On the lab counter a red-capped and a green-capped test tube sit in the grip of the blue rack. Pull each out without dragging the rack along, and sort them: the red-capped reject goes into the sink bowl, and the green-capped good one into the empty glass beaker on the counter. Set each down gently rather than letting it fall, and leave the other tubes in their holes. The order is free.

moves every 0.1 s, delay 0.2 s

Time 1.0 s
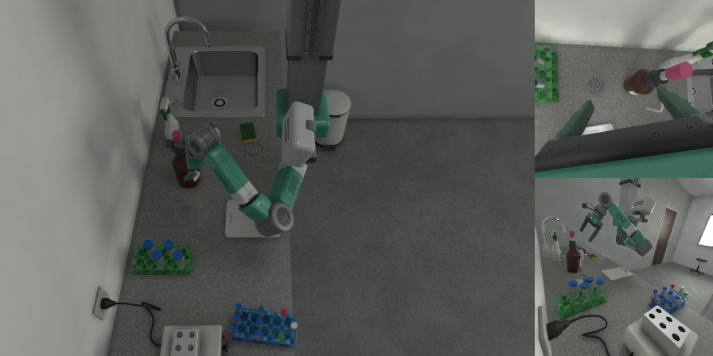C555 R427781462457586527486465592110e506786409

hold
B500503500
B500513500
B500525500
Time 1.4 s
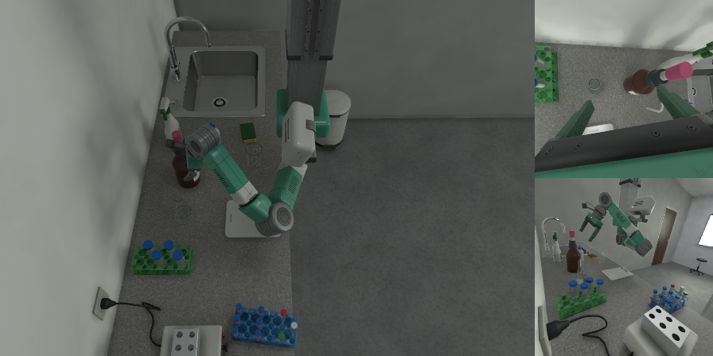C555 R427781462457586527486465592110e506786409

B500538500
B500548500
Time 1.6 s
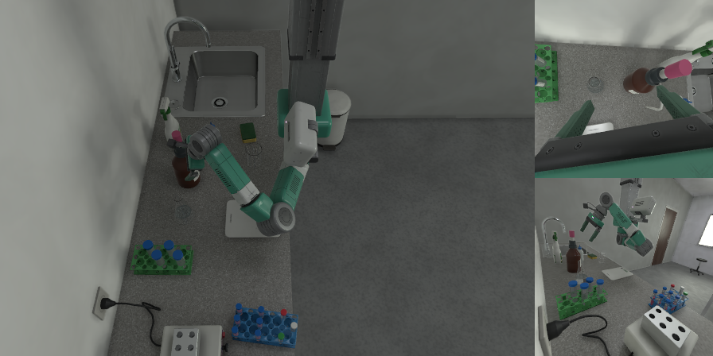C555 R429780462457586527486464592110e508786409

B500557501
B500563501
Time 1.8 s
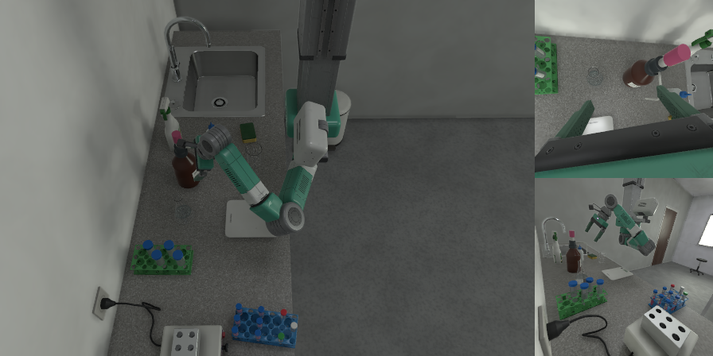C555 R438780462457586527486464592110e515786409

B500565500
B500566500
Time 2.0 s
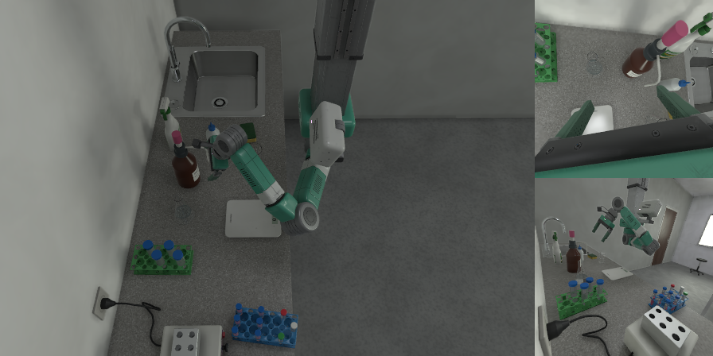C555 R451781462457586527486465592110e527786409

B500563500
B501558501
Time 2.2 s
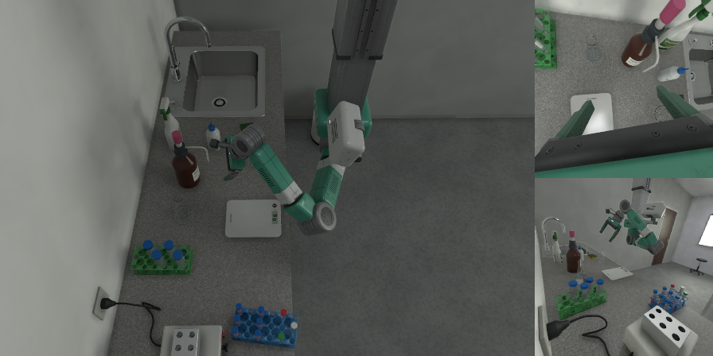C555 R469781463457586527486465592110e548786410

B501551501
B500541500
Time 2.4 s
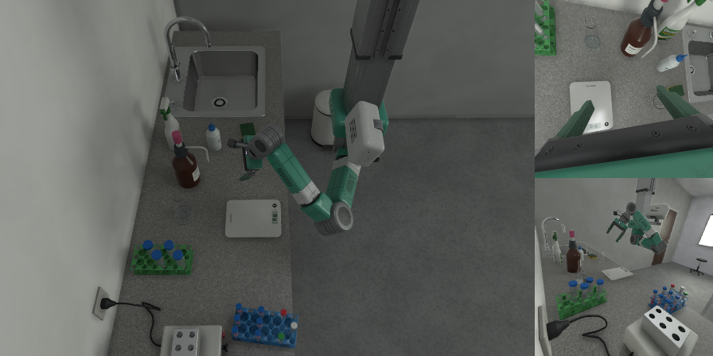C555 R478781463457586527486464592110e554786410

B499530500
B500517500
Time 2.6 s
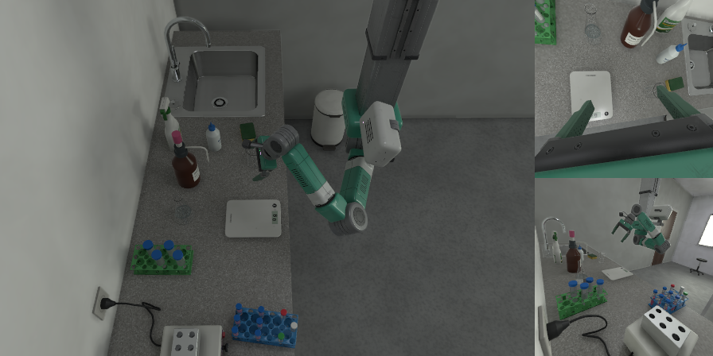C555 R489781462457586526486465592110e566786409

hold
hold
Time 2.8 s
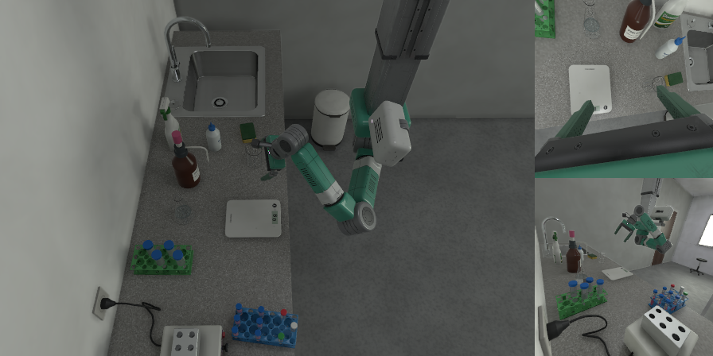C555 R495781463457586527486464592110e573786410

hold
hold
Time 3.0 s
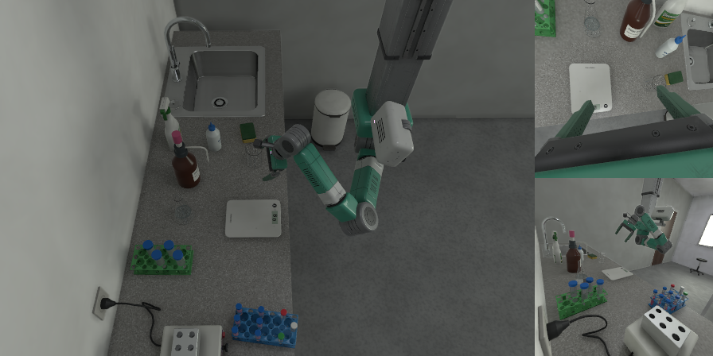C555 R495781463457586527486464592110e574786410

hold
hold
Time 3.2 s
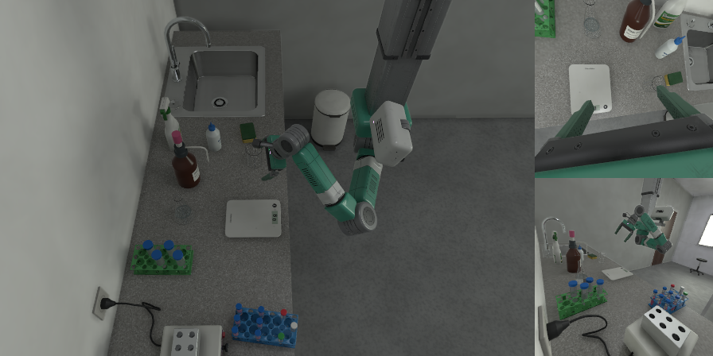C555 R495781463457586527486464592110e574786410

R500503496499498501497
R499507491498495502488
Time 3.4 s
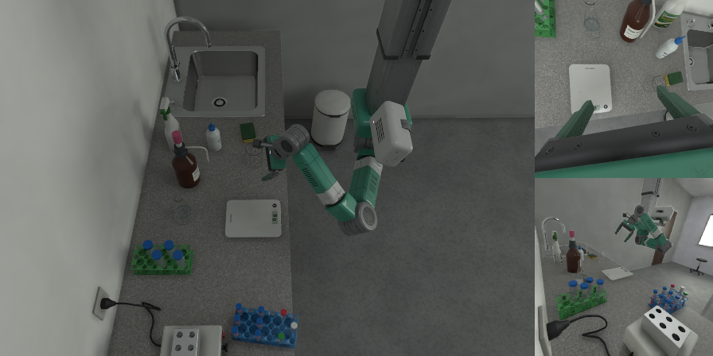C555 R495781463457586527486464592110e574786410

R499513482496491503500
R499517474495488504490
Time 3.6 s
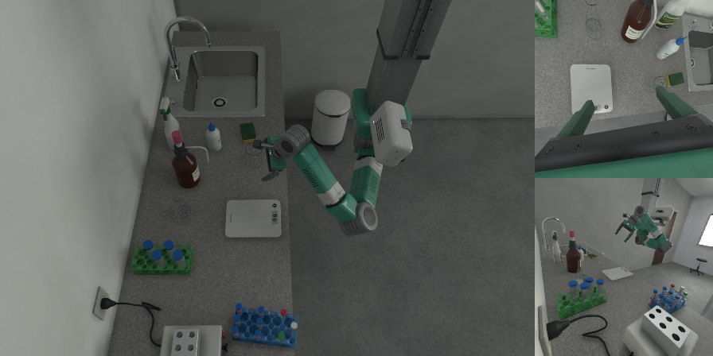C555 R495782461455586524483466592098e575787409

R500519466494485505500
R501520461493484505490
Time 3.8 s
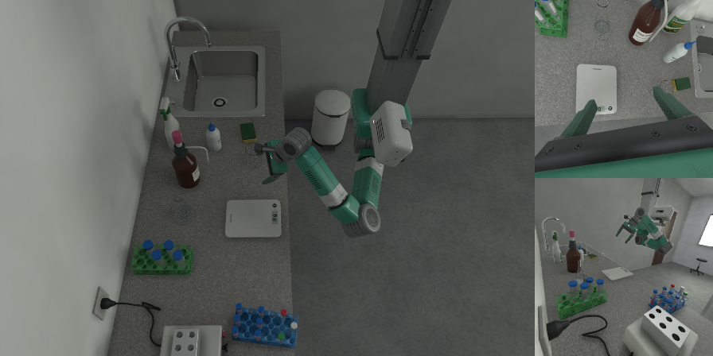C555 R494784457452586519478468592089e577788409

R502520456492483504500
R503519454492483503491e528509497
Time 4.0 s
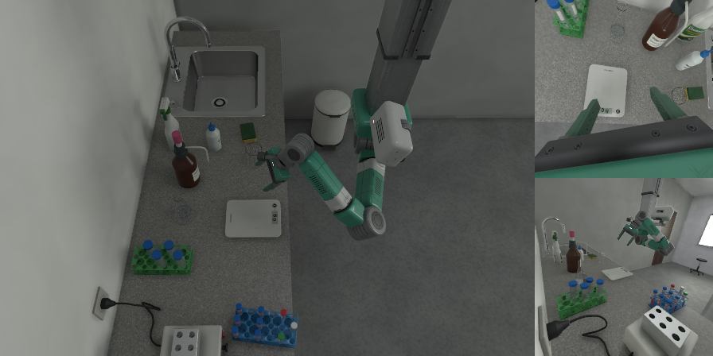C555 R495790448446584507467472590078e585793408

R505519450492483503500
R506518447492484503491
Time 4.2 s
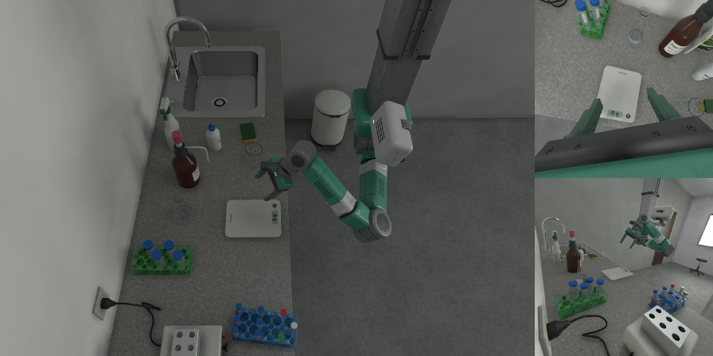C555 R495793440445583498459474588070e587794407

R507517445492484503500
R508516445492484502492
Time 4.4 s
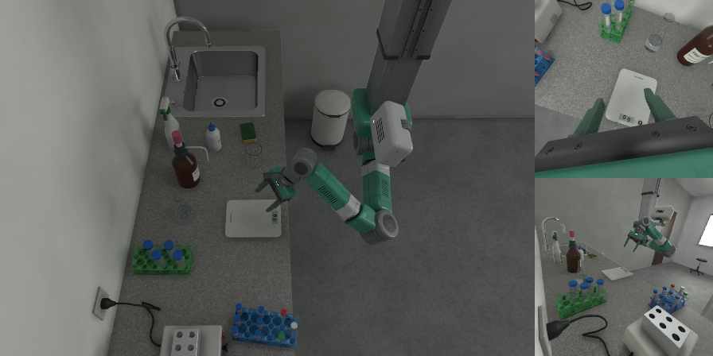C555 R496798427444581485447479582060e596797407

R509515444492485501500
R508513444493485501493
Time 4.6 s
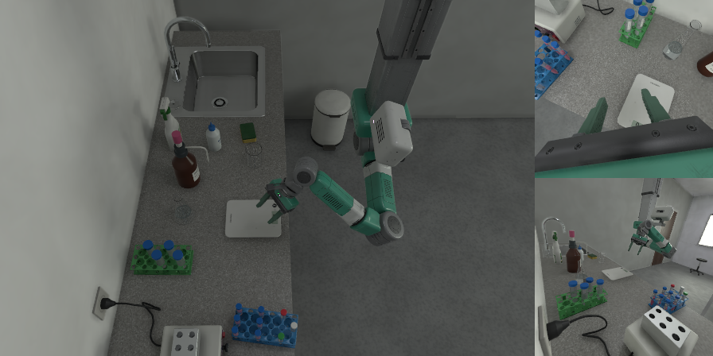C555 R498801415445579474439483577052e601800407

R509512445493486501500
R509512445493486500500
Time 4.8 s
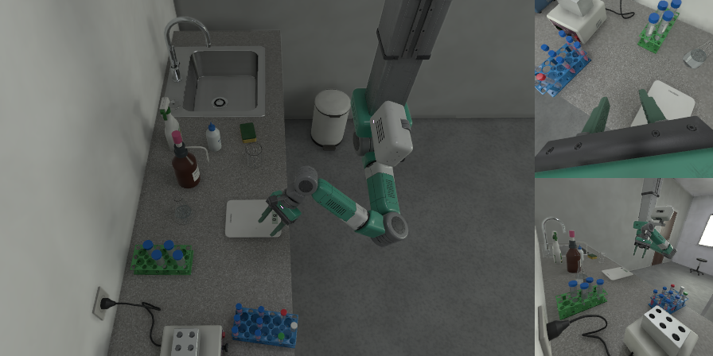C555 R499804407447578466433485572045e602801408

R510512444493486500500
R510510445494487500500
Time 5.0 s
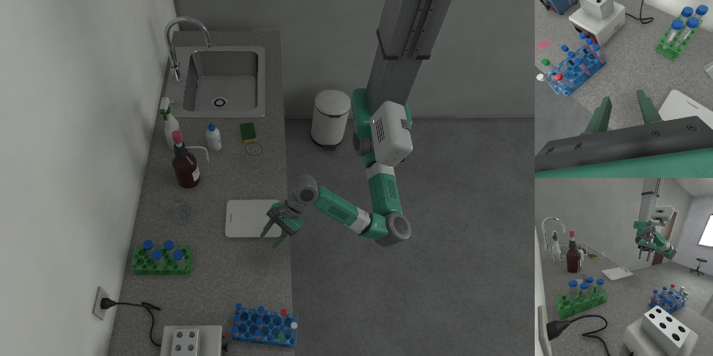C555 R502807392451575455424489564045e606802408

R511510445494487500500
R511509444494488499500
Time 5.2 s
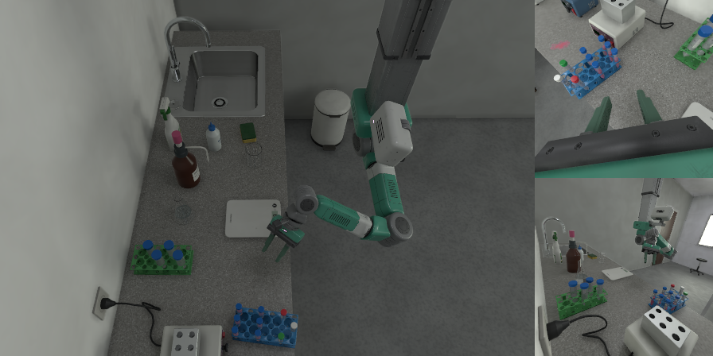C555 R503809384455573450420491559045e607803408

R510509445494488499500
R511508445495488499500
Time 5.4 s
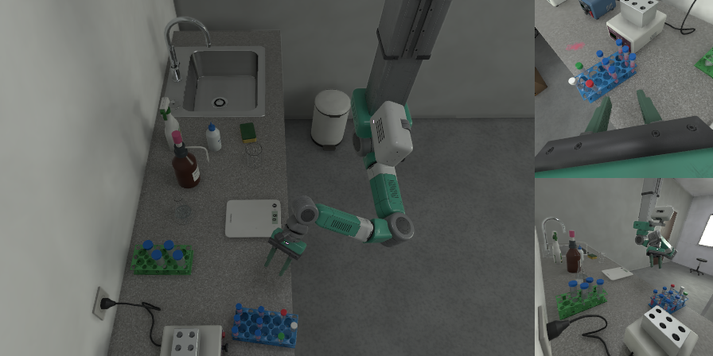C555 R506811372460572443415493552045e608803409

R510507448495489500500
R510507451495490499500
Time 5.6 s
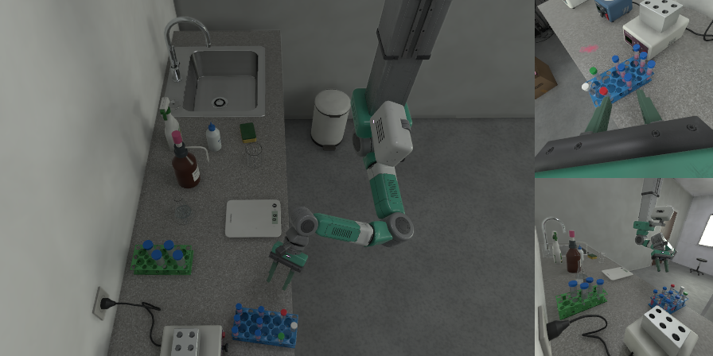C555 R508813360466570437410496544045e608803408

R508506458496491499500
R507504466497493499500
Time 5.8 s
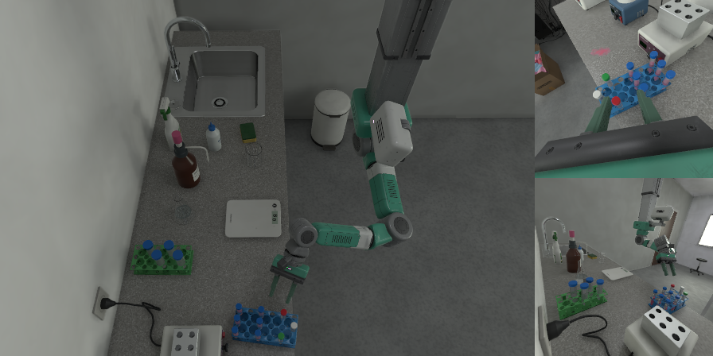C555 R511815347472567431407498536045e606803408

R505502476497495500500
R503501485498497500500
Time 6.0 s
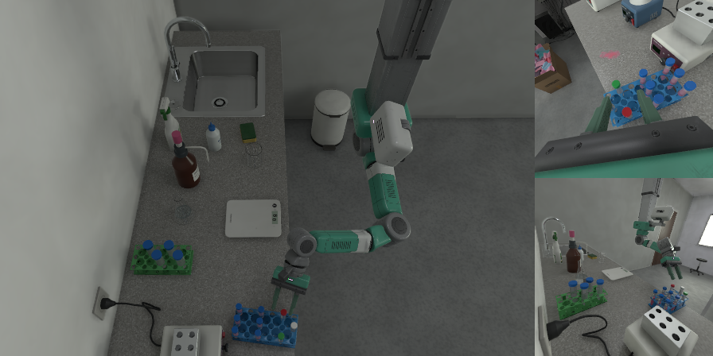C555 R512816341476566429405499532045e605803408

R501501493
hold
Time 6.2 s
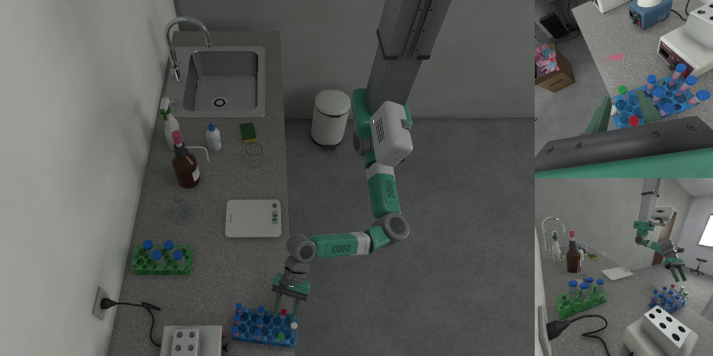C555 R513816336478565427404500528045e604802408

hold
hold
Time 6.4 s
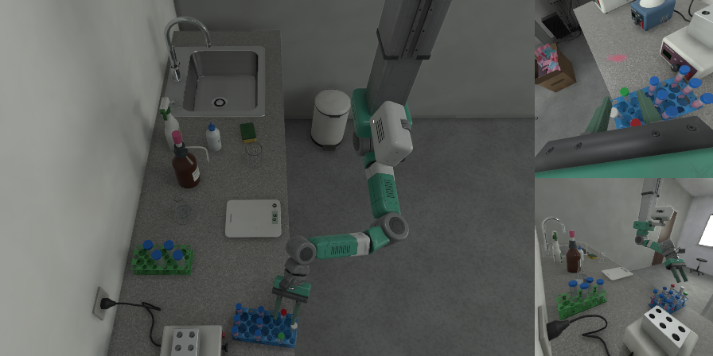C555 R513816335479565427404500528045e603802408

hold
hold
R499500500
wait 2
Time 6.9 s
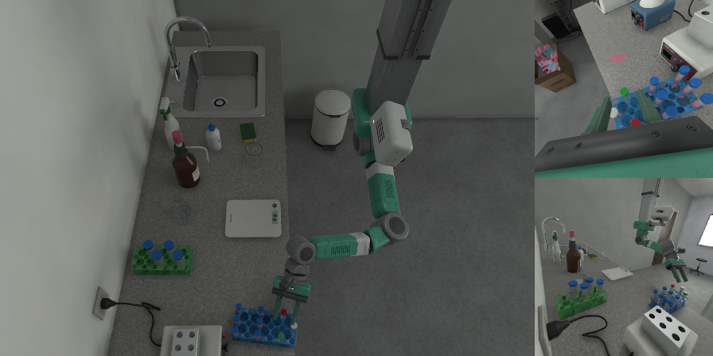C555 R513816336479565427404500528045e603802408

hold
R500503498
R501508496500499500500
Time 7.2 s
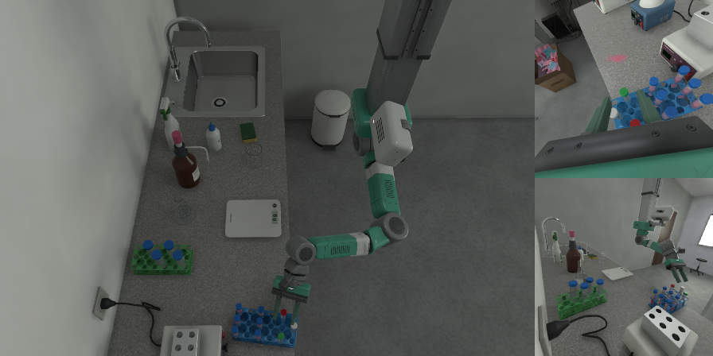C555 R513816335479565427404500528045e603802408

R500514491
R498519487
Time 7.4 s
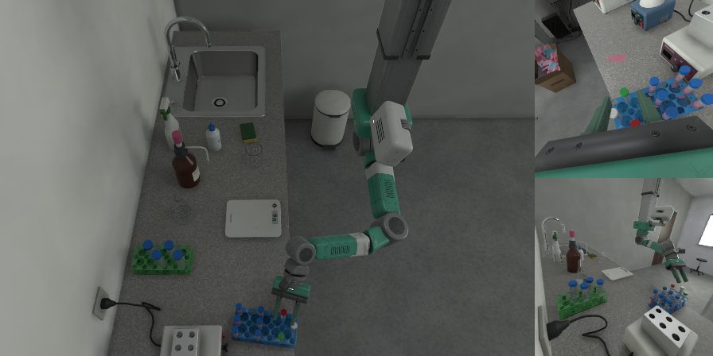C555 R513817335479565427404500528045e603802408

R497520485
R496518485
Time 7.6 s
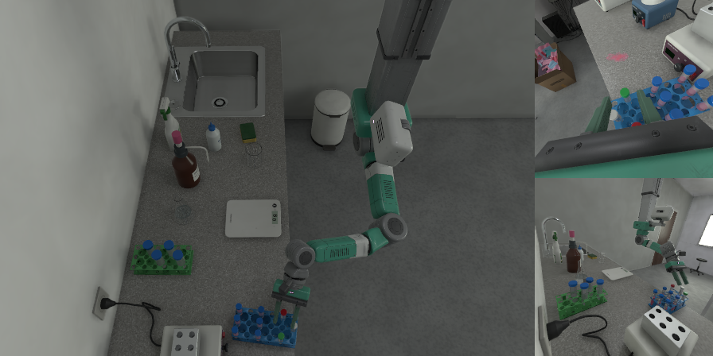C555 R513822332479565427404500527045e602804408

R497514486
R497512488
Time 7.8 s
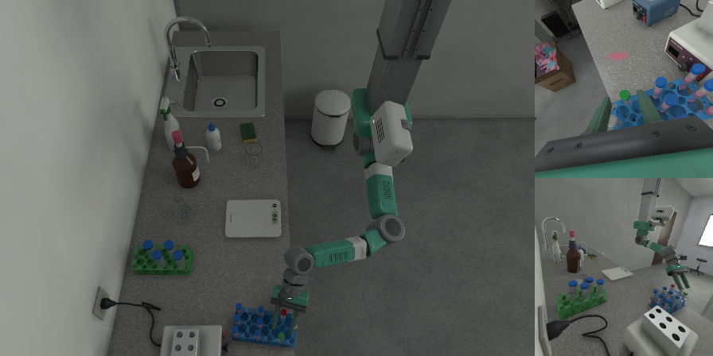C555 R512826329479565427404500527045e600805408

R497509492
R498506494
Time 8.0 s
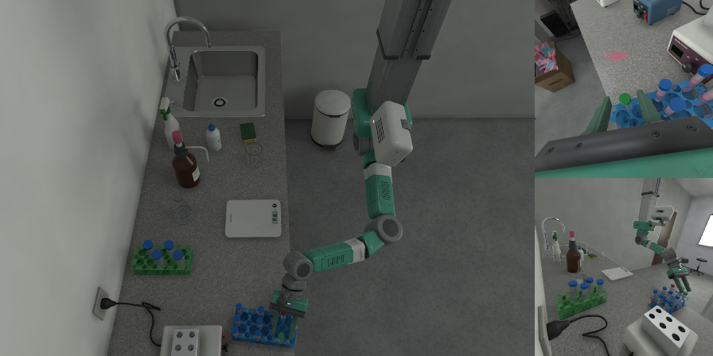C555 R511828327479565427404500527045e599806408

hold
R500501499
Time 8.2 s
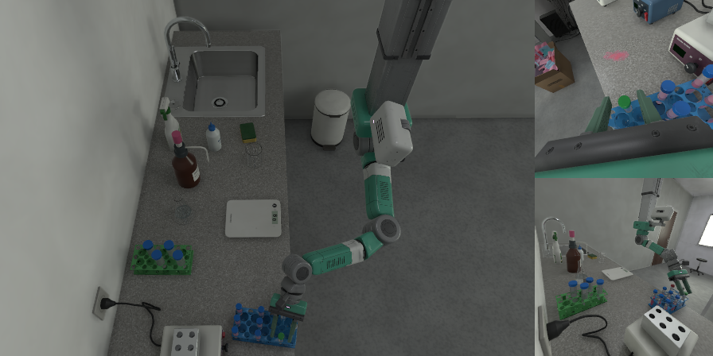C555 R511830325479565427404500527045e598806409

R500500500500500500468
hold
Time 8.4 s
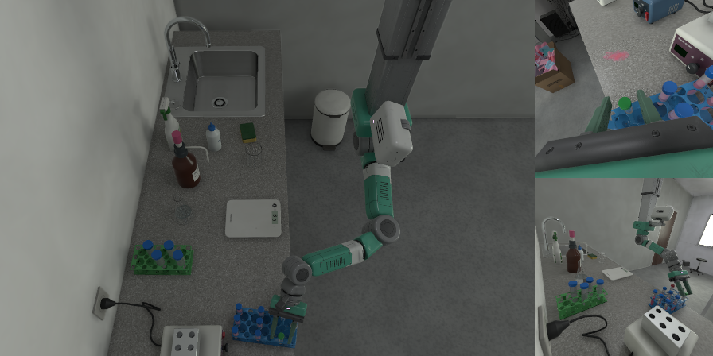C555 R511830324479565427404500527045e598807409

hold
hold
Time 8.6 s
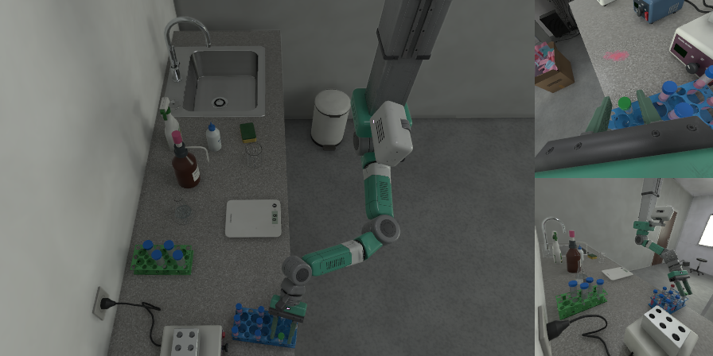C555 R511830324479565427404500527022e598807409

hold
hold
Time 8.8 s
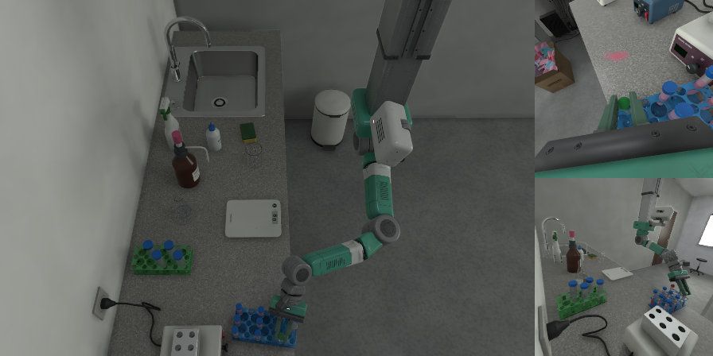C555 R511830324479565427404500527020e598807409

R500496500
R500491500500500500504
R500484500
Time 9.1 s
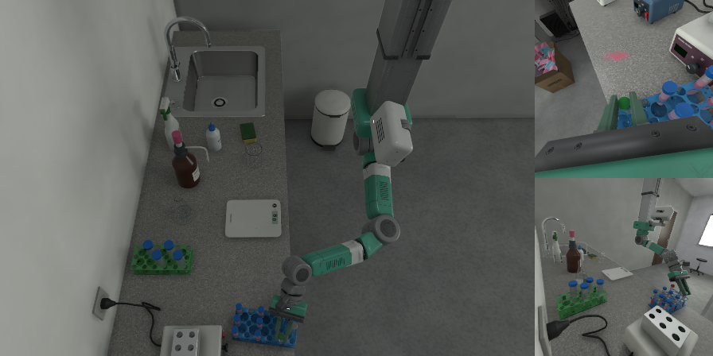C555 R511829324479565427404500527020e598806408

R500479500
R500476500e499484497
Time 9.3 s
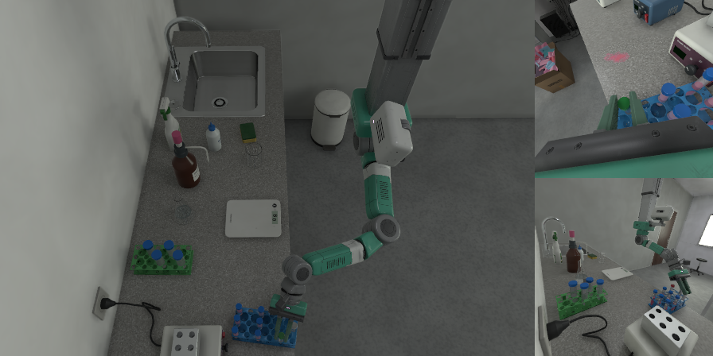C555 R511827324479565427404500527020e598806408

R499475500
R500469500
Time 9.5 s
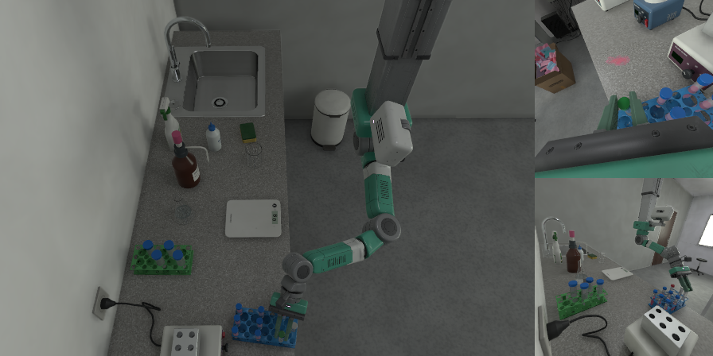C555 R511823325479565427404500527020e597803408

R500463500
R500464500
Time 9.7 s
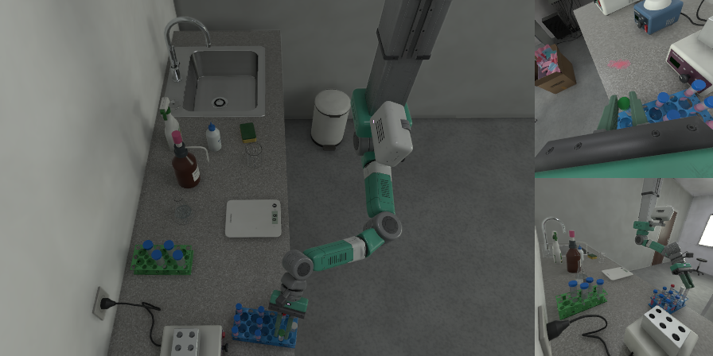C555 R511815325479565427404500527020e597798407

R500468500
R500477500
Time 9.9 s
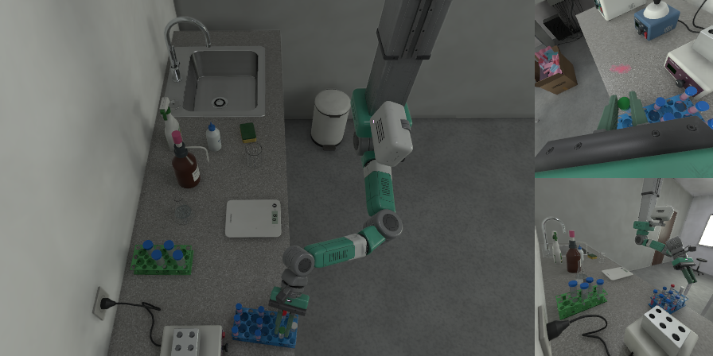C555 R511807325479565427404500527020e596794407

R500486500
R500494500
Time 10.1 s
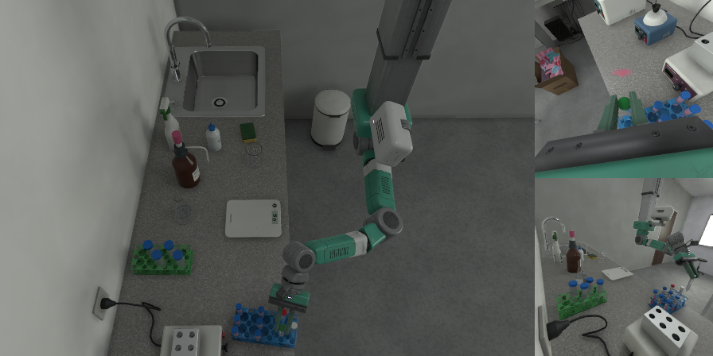C555 R511803325479565427404500527020e596792407

R500498500
hold
